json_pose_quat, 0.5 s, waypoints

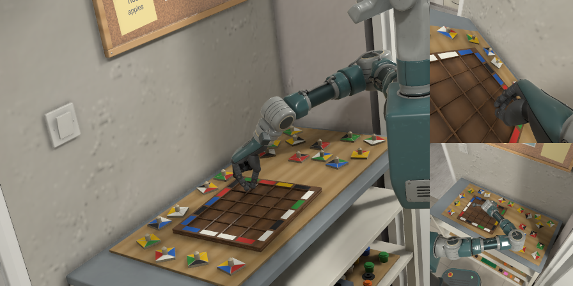R 508 -276 891, -1 0 -100, 100 -2 -1, 0, tips 15 39 124, 24 53 126, 6 53 125, -10 41 61, -22 40 56. Base. Camera 43 1323 1691, 30 -88 -37, -95 -26 -16
{"arm": {"position": [0.508, -0.276, 0.891], "rotation": [0.004, -0.715, -0.699, 0.000], "gripper": 0.000, "thumb": [0.015, 0.039, 0.124], "index": [0.024, 0.053, 0.126], "middle": [0.006, 0.053, 0.125], "ring": [-0.010, 0.041, 0.061], "little": [-0.022, 0.040, 0.056]}, "base": [0.000, 0.000, 0.000]}

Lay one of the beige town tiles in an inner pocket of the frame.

{"arm": {"position": [0.550, -0.104, 0.905], "rotation": [0.005, -0.657, -0.754, 0.001], "gripper": 0.028, "thumb": [0.015, 0.026, 0.124], "index": [0.024, 0.068, 0.125], "middle": [0.006, 0.068, 0.125], "ring": [-0.010, 0.041, 0.066], "little": [-0.021, 0.039, 0.059]}}
